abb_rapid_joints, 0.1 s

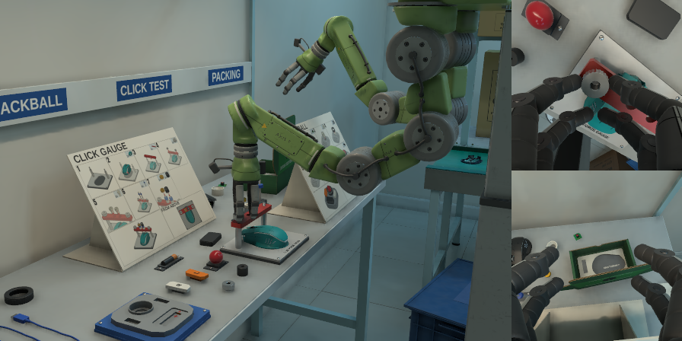R joints 22 -1 75 69 57 -128 126, 603 -352 365, 67 -6 -74, -9 -100 0, 74, tips 18 -45 146, 18 45 147, -18 45 147, -18 -45 147. L joints 2 -14 58 73 69 -158 -168, 474 208 103, 0 0 -100, 57 -82 0, 25, tips 19 18 147, 18 -22 147, -18 -11 144, -18 9 144. Torso joints 723. Base. Camera -142 1380 562, 43 -86 -25, -89 -45 1
T_ROB_R: MoveAbsJ [21.6,-1.1,75.2,69.3,57.1,-128.0,125.7], vmax, fine, tool0;
T_ROB_R: g_MoveTo 74.2;
T_ROB_R: Set_thumb [18.4,-44.9,146.4];
T_ROB_R: Set_index [18.4,45.3,146.7];
T_ROB_R: Set_middle [-18.4,45.4,146.6];
T_ROB_R: Set_ring [-18.4,-45.2,146.8];
T_ROB_L: MoveAbsJ [1.6,-13.9,57.9,72.7,69.0,-158.1,-168.1], vmax, fine, tool0;
T_ROB_L: g_MoveTo 24.8;
T_ROB_L: Set_thumb [18.6,18.5,146.7];
T_ROB_L: Set_index [18.4,-22.3,146.6];
T_ROB_L: Set_middle [-18.4,-10.5,144.0];
T_ROB_L: Set_ring [-18.4,9.0,143.5];
Set_torso [723.2];
Set_base [0.0,0.0,0.0];

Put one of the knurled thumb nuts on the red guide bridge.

T_ROB_R: g_MoveTo 74.6;
T_ROB_R: Set_thumb [18.4,-44.8,146.4];
T_ROB_R: Set_index [18.4,45.0,146.7];
T_ROB_R: Set_middle [-18.4,44.6,146.9];
T_ROB_R: Set_ring [-18.4,-45.2,146.7];
T_ROB_L: MoveAbsJ [1.5,-13.9,58.1,72.5,69.0,-158.2,-167.9], vmax, fine, tool0;
T_ROB_L: g_MoveTo 27.5;
T_ROB_L: Set_thumb [18.7,21.0,146.7];
T_ROB_L: Set_index [18.4,-23.8,146.7];
T_ROB_L: Set_middle [-18.4,-13.1,144.0];
T_ROB_L: Set_ring [-18.4,11.5,143.5];
